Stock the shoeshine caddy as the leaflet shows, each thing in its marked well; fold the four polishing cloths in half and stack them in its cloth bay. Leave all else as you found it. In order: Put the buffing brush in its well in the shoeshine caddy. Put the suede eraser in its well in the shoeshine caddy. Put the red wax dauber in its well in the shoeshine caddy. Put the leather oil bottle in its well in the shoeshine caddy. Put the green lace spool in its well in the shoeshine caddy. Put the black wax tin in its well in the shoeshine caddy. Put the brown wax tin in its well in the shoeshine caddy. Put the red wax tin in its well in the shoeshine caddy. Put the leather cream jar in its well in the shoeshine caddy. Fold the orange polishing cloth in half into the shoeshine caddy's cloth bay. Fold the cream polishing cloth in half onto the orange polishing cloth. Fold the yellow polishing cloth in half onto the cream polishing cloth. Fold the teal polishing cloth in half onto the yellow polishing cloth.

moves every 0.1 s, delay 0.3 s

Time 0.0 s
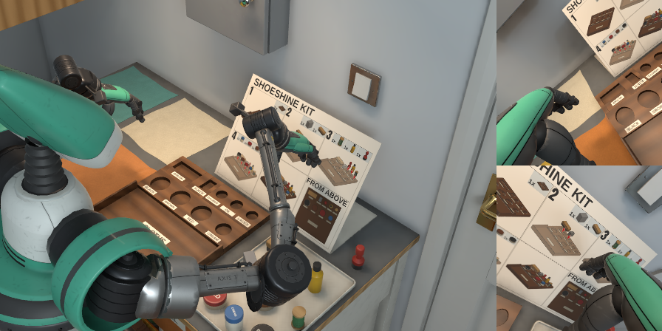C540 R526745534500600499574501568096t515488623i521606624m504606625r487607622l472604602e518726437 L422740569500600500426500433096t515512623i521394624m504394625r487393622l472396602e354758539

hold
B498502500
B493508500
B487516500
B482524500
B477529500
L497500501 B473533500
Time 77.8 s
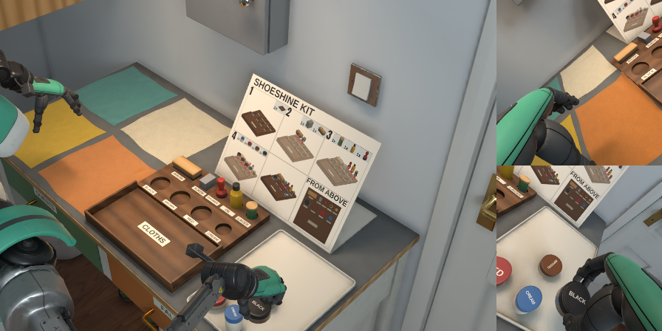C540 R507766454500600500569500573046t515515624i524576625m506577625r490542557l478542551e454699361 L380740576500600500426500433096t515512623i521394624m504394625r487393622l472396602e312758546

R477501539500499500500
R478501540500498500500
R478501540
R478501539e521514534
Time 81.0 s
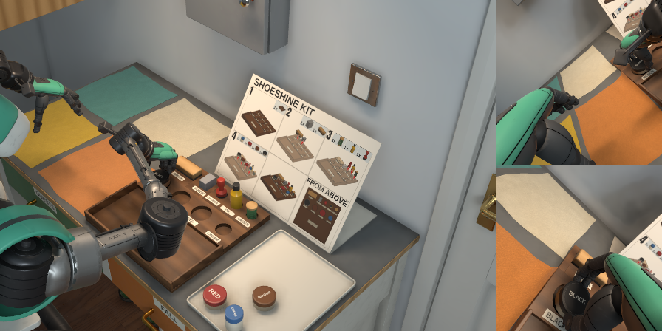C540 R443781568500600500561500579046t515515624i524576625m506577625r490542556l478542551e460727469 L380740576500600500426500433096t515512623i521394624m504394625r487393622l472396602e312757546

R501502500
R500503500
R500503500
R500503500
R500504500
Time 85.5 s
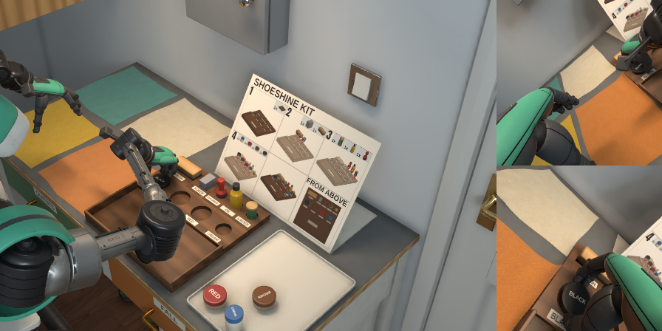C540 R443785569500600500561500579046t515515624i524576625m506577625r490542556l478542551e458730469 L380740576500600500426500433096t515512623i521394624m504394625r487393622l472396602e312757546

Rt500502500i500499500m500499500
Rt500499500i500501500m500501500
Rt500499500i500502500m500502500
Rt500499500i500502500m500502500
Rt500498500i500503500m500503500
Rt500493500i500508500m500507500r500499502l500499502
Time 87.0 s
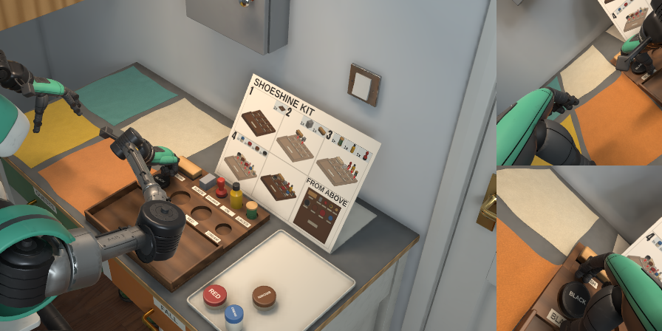C540 R443785569500600500561500579067t515506624i524587625m506587625r490541564l479539558e458730469 L380740576500600500426500433096t515512623i521394624m504394625r487393622l472396602e312757546

hold
R500499500t500497500i500503500m500503500
R499496499
R498491499
R499482499
R500474497
R504468491
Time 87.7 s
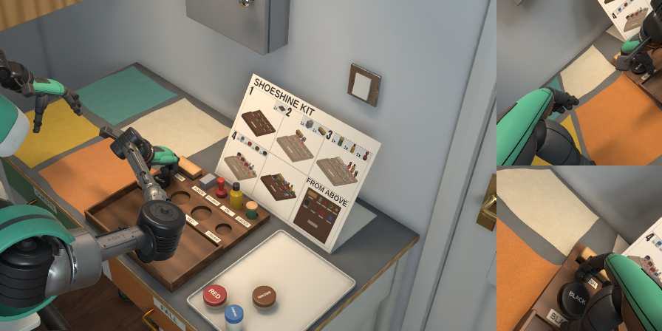C540 R442784569500600500561500579071t515504624i524590625m506590625r490540566l478539559e459729469 L380740576500600500426500433096t515512623i521394624m504394625r487393622l472396602e312757546

R510470483
R518481473e522492478
R524493467499501500500e524496470
R526499465e522499466
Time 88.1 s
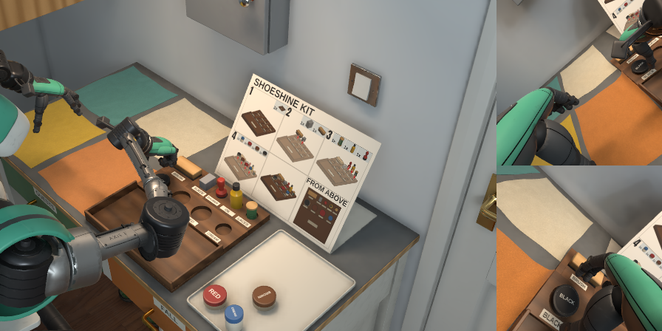C540 R443774567500600500561500579072t515503624i524590625m506590625r490540566l478539559e461726468 L380740576500600500426500433096t515512623i521394624m504394625r487393622l472396602e312757546

R526499465e520500464
R526499465e518499463
R526500465e516499462
R526500465e514497461
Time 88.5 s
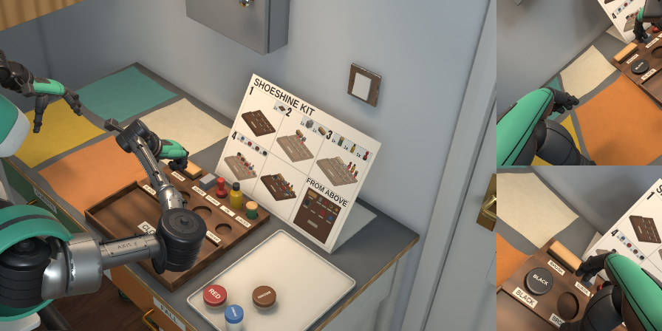C540 R452769554500600500562500579072t515503624i524590625m506590625r490540566l478539559e471724455 L380740576500600500426500433096t515512623i521394624m504394625r487393622l472396602e312757546

R526500465
R526499465500501500500
R525499465
R525499465
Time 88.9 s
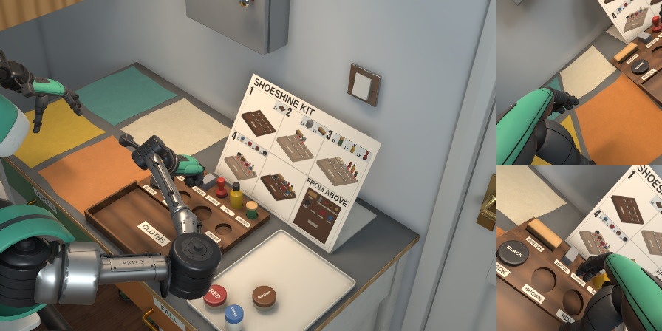C540 R463769539500600500561500579072t515503624i524590625m506590625r490540566l478539559e478724439 L380740576500600500426500433096t515512623i521394624m504394625r487393622l472396602e312758545

R526499465
R526499465499501500500e501489462
R526499466
R526499466
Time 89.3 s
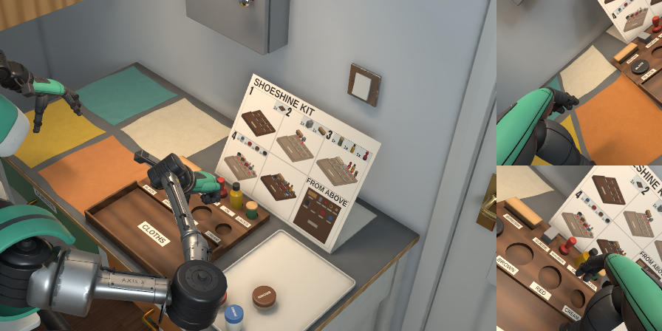C540 R474768524500600500562500578072t515503624i524590625m506590625r490540566l478539559e481722421 L380740576500600500426500433096t515512623i521394624m504394625r487393622l472396602e312757545

R526499465
R526499465
R525499465
R526499465
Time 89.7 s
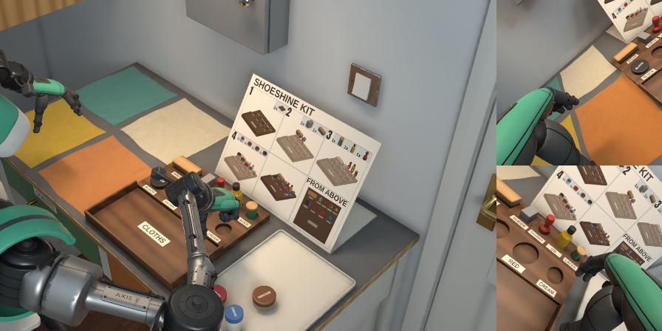C540 R486768509500600500563500578072t515503624i524590625m506590625r490540566l478539559e480718404 L380740576500600500426500433096t515512623i521394624m504394625r487393622l472396602e312758546

R526499466500501500500
R526499466
R526501465
R525504465
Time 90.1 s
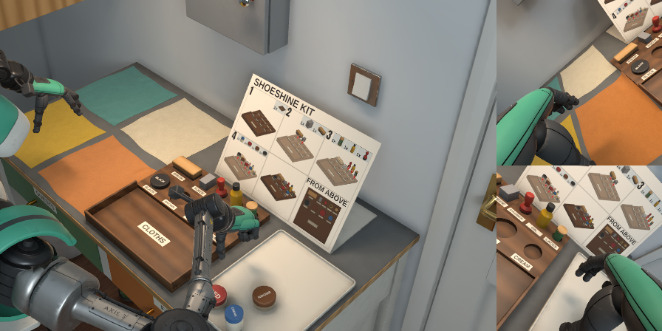C540 R497768494500600500563500578072t515503624i524590625m506590625r490540566l478539559e476714389 L380740576500600500426500433096t515512623i521394624m504394625r487393622l472396602e312758546

R521511470
R515525481
R507534491
R502533497
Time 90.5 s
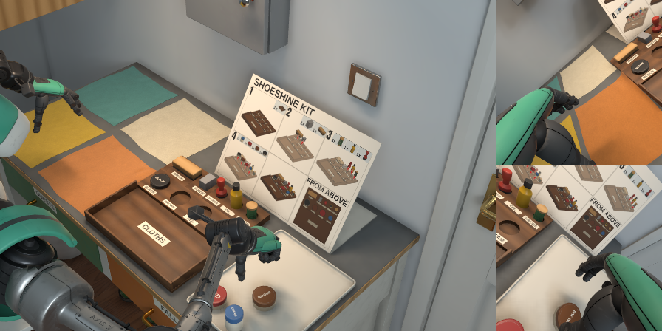C540 R508769479500600500563500577072t515503624i524590625m506590625r490540566l478539559e470709378 L380740576500600500426500433096t515512623i521394624m504394625r487393622l472396602e312758546

R501525499
R500517500
R500509500
hold
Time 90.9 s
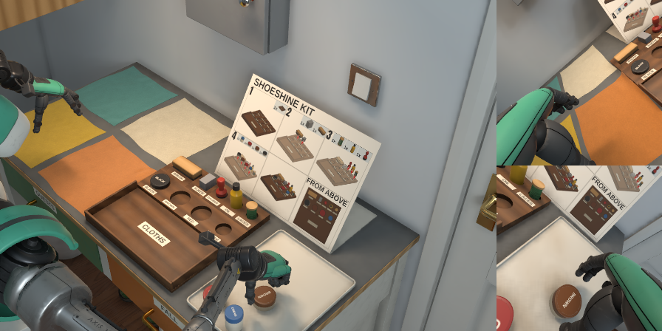C540 R512781473500600500563500577072t515503624i524590625m506590625r490540566l478539559e469710377 L380740576500600500426500433096t515512623i521394624m504394625r487393622l472396602e312758546

hold
hold
Rt500504500i500496500m500496500
Rt500505500i500495500m500495500
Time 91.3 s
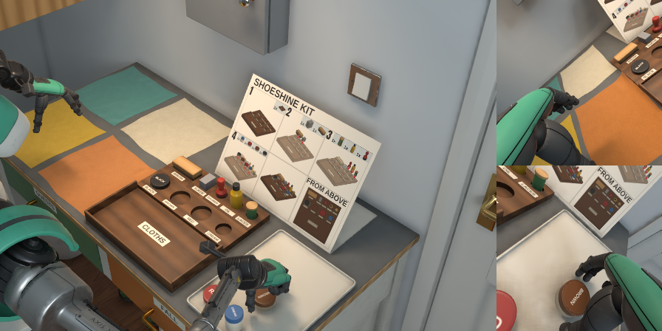C540 R512786473500600500563500577072t515503624i524590625m506590625r490540566l478539559e469712378 L380740576500600500426500433096t515512623i521394624m504394625r487393622l472396602e312758546

Rm500495500
Rt500505500i500495500m500495500
Rt500504500i500495500m500495500
Rt500504500i500495500m500495500
Rt500504500i500495500m500495500
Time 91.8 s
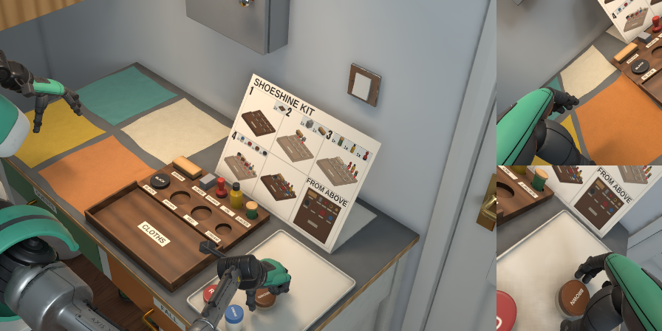C540 R512786473500600500563500577064t515507624i524586625m506586625r490540566l478539559e469712378 L380740576500600500426500433096t515512623i521394624m504394625r487393622l472396602e312758546

Rt500504500i500495500m500495500
Rt500504500i500495500m500495500
Rt500504500i500495500m500495500
Rt500503500i499499500m500499500
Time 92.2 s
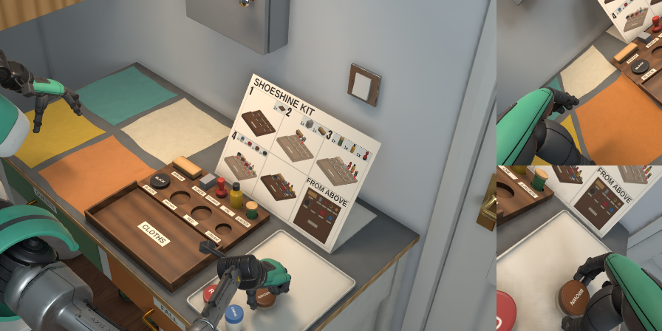C540 R512786473500600500563500577053t515512624i524580625m506580625r490540566l478539559e469712378 L380740576500600500426500433096t515512623i521394624m504394625r487393622l472396602e312758546

Rt501512498i499495499m500496498r500500498l501500499
Rt502521496i499491498m500492497r500500497l501500497
Rt502524496i499489498m500489497
Rt501524496i499487498m500488497r500500497
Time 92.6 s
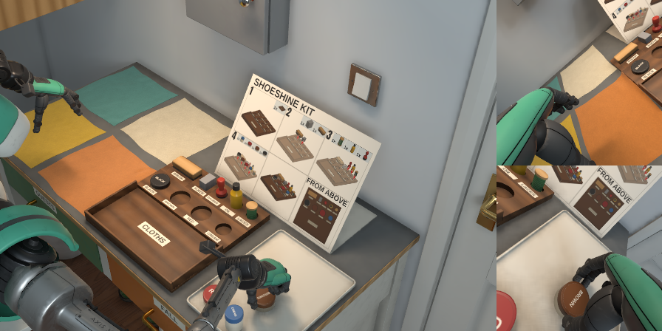C540 R512786473500600500563500577049t515513625i524576626m506576626r490540566l478539559e469712378 L380740576500600500426500433096t515512623i521394624m504394625r487393622l472396602e312758546

Rr500500497l500500498
Rm500488497l501500498
Rr500500497l501501498
Rl500501498
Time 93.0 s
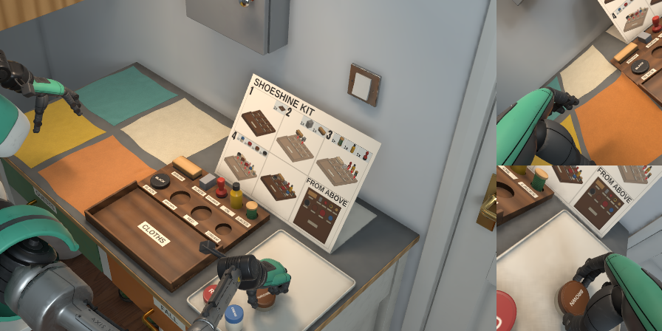C540 R512786473500600500563500577046t515516624i524576625m506576625r490540563l479540556e469712378 L380740576500600500426500433096t515512623i521394624m504394625r487393622l472396602e312758546

R500498500
R499494500r500501497l500500498
R500486500
R500475500
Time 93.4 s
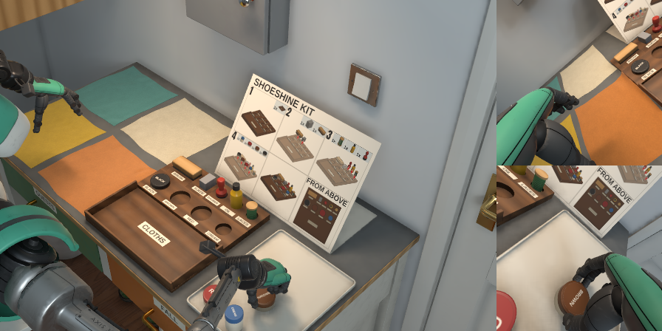C540 R512786473500600500563500577046t515515624i524576625m506576625r490540559l479540554e469712378 L380740576500600500426500433096t515512623i521394624m504394625r487393622l472396602e312758546

R497469504r500501499l500501499
R490470514500501500500
R483477525e509500513
R478487533t502524495r499501499
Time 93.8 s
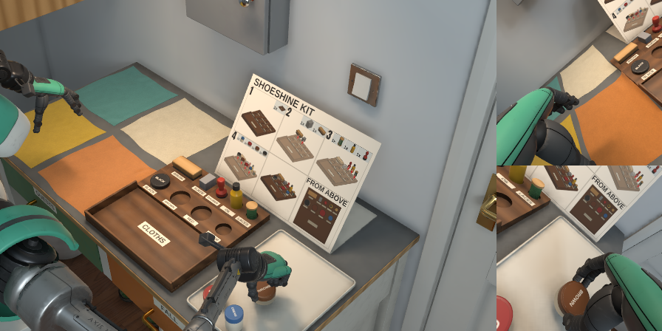C540 R512778473500600500564500577046t515515624i524576625m506576625r490541557l479540552e469710377 L380740576500600500426500433096t515512623i521394624m504394625r487393622l472396602e312758546

R476496537500501500500
R475500538
R474500538500501500500
R474500538
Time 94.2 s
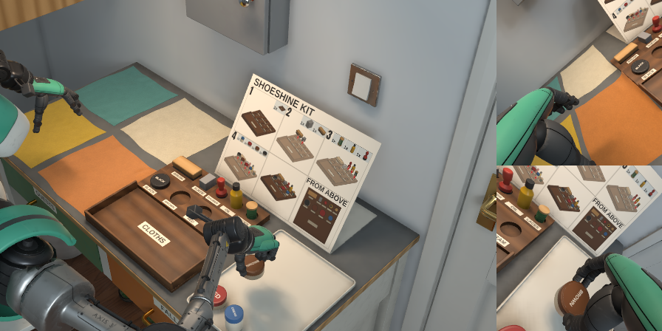C540 R504770485500600500564500577045t515515624i524576625m506576625r490542556l478541551e472710381 L380740576500600500426500433096t515512623i521394624m504394625r487393622l472396602e312757546

R474500538500501500500
R474499538e509510539
R475499538500501500500e507509540
R475499538e505508541
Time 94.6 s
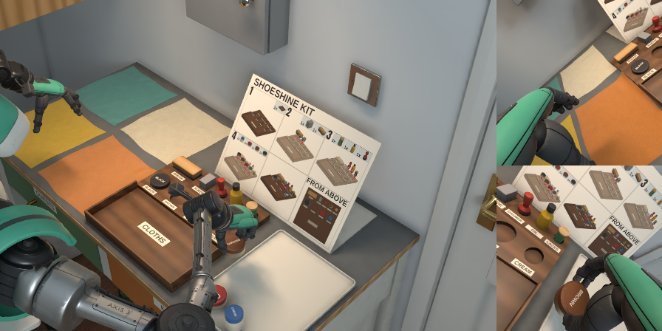C540 R493770501500600500566500576045t515515624i524576625m506576625r490542556l478541551e478716395 L380740576500600500426500433096t515512623i521394624m504394625r487393622l472396602e312758546

R475500537500501500500e503508542
R474500537e500508542
R474499538501501500500e497507543
R474499538e494505543
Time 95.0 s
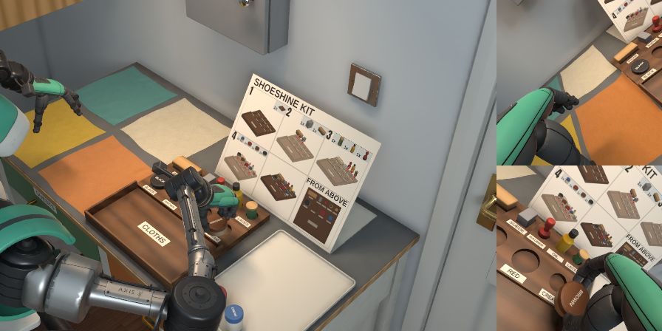C540 R481770520500600499567501574045t515515624i524576625m506576625r490542556l478541551e481721417 L380740576500600500426500433096t515512623i521394624m504394625r487393622l472396602e312757546

R475500537500501499500
R474500537
R475500538500501500500
R475502538501501500500
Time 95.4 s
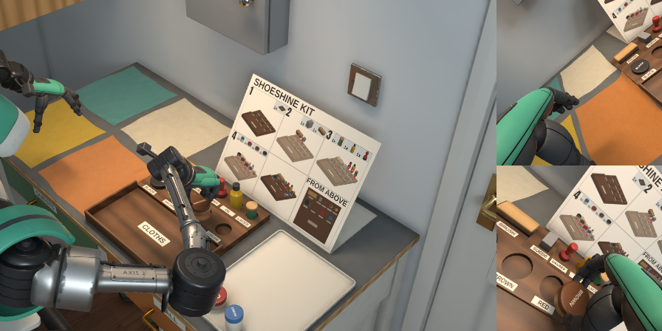C540 R471770534500600500568500574045t515515624i524576625m506576625r490542556l478541551e480723431 L380740576500600500426500433096t515512623i521394624m504394625r487393622l472396602e312757546

R478507533501501500500e484502534
R485518521e487505521
R493523510e491508509
R498519502
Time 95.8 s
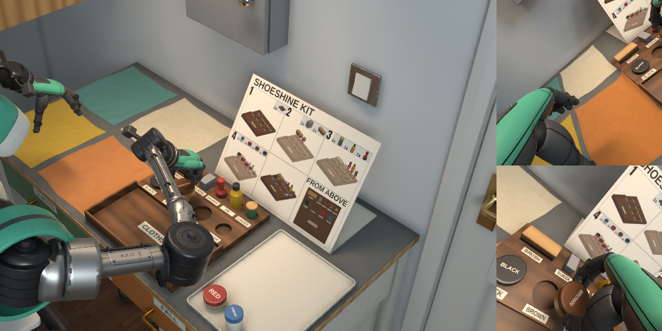C540 R460772552500600499569500572045t515515624i524576625m506576625r490542556l478541551e472725453 L380740576500600500426500433096t515512623i521394624m504394625r487393622l472396602e312758546

R500512499
hold
R500501500
hold
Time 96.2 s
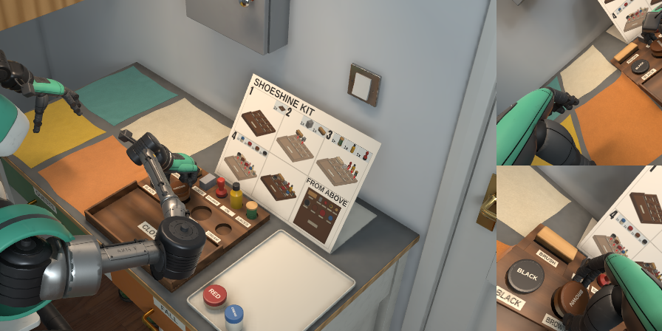C540 R458779555500600500569500572045t515515624i524576625m506576625r490542556l478541551e469728456 L380740576500600500426500433096t515512623i521394624m504394625r487393622l472396602e312757545

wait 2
R499501499
R499503500
R499504500
R499503500
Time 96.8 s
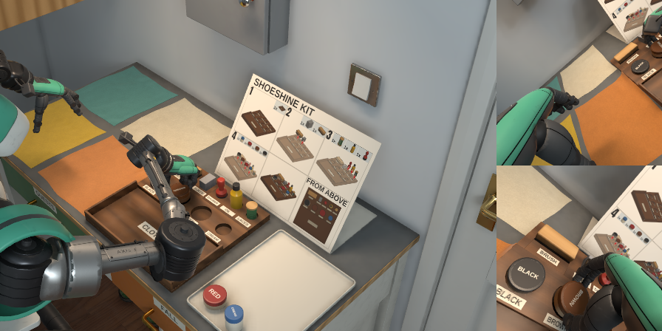C540 R458780555500600500569500572045t515515624i524576625m506576625r490542556l478541551e469729455 L380740576500600500426500433096t515512623i521394624m504394625r487393622l472396602e312757545

R500503500
R500504499
R500504499
R500503500
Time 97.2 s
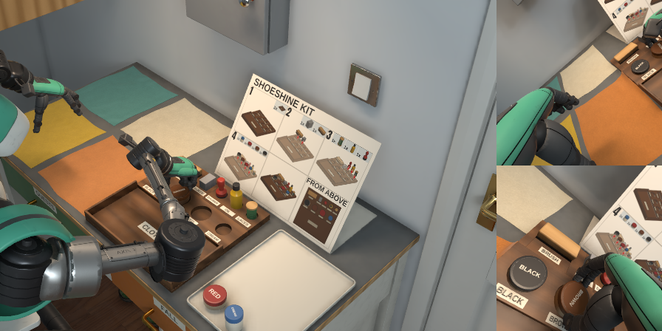C540 R457782555500600500569500572045t515515624i524576625m506576625r490542556l478541551e469729455 L380740576500600500426500433096t515512623i521394624m504394625r487393622l472396602e312757545

R499503500
R499503500
R500503500
R500503499
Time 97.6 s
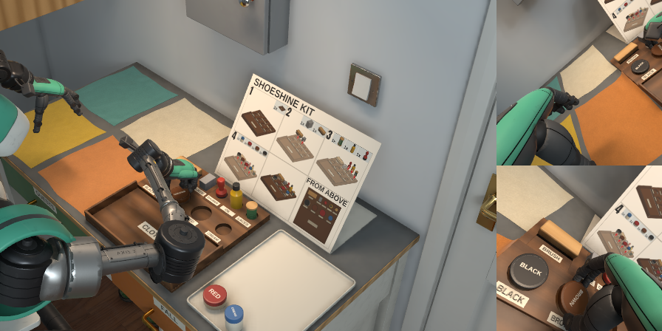C540 R457784555500600500569500572045t515515624i524576625m506576625r490542556l478541551e469730455 L380740576500600500426500433096t515512623i521394624m504394625r487393622l472396602e312757545

hold
R500500500
hold
hold
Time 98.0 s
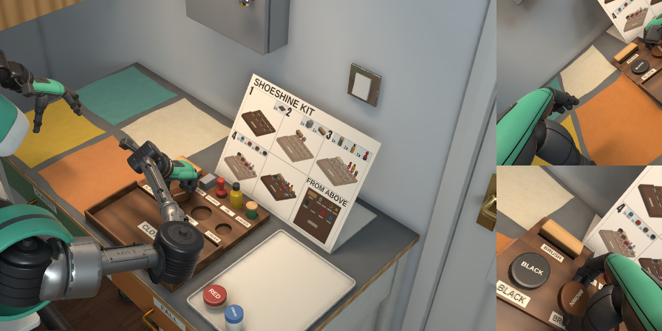C540 R457785555500600500569500572045t515515624i524576625m506576625r490542556l478541551e468731455 L380740576500600500426500433096t515512623i521394624m504394625r487393622l472396602e312757545

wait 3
Rt501518497i499490498m500491498r500501500
R500500499t500506500i499497500m500497500r500501500
Rt500499500i500501500m500501500r500499500
Rt500499500i500501500m500501500r500499500
Rt500498500i500502500m500502500
Rt500498500i500502500m500502500
Rt500495500i500506500m500505500r500500501l500499501
Rt500493500i499509500m500509500r500498503l500499504
Rr500499506l500499503
